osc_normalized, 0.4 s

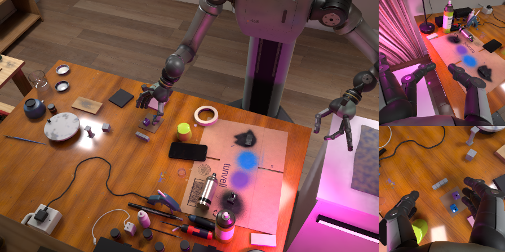R 590 -367 134, 52 -37 -77, -58 -81 0, 90, tips 0 -58 145, 23 51 146, 0 50 146, -23 50 146. L 515 318 220, 79 -37 -50, -43 -90 -1, 24, tips 0 22 145, 23 -103 129, 0 -20 147, -23 -103 129. Camera 1323 185 1217, -54 -27 -80, -38 92 -5

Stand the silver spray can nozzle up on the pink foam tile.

[0.342, 0.463, 0.049, 0.024, 0.041, 0.243, -0.27, 0.000, 0.007, 0.001, 0.000, -0.012, 0.000, 0.000, -0.009, -0.001, 0.000, -0.015, 0.000, 0.001, 0.002, -0.001, 0.000, 0.000, 0.000, 0.61, 0.000, 0.000, 0.000, 0.000, 0.000, 0.000, 0.000, 0.000, 0.000, 0.000, 0.000, 0.000]
